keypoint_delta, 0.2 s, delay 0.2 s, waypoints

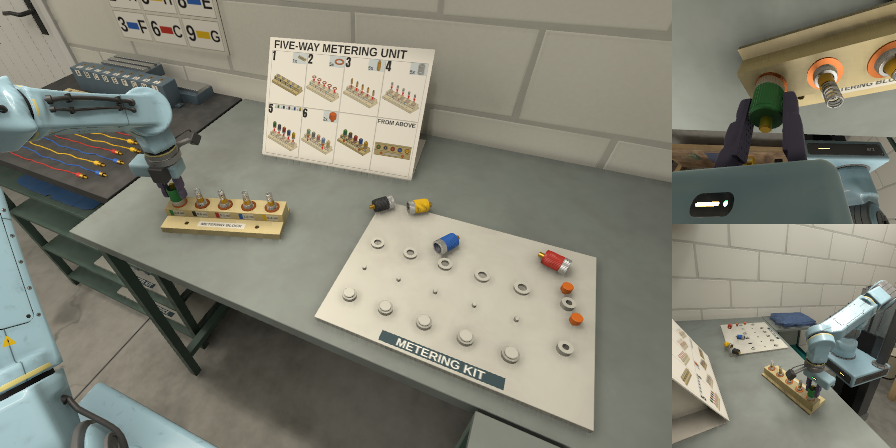R -377 525 650, 0 100 1, 98 0 -17, 29. Base. Camera 599, -4 70 71, 100 5 0

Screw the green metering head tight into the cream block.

R501500501508500498491501500 B500500500
